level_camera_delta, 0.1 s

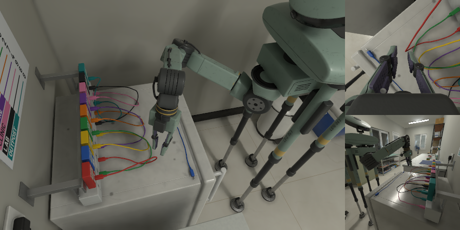R -10 681 408, -11 97 -24, -93 -1 38, 22. Base. Camera 821, 4 78 62, 100 -5 0

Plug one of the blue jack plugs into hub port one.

R556534481500467499500 B500500500
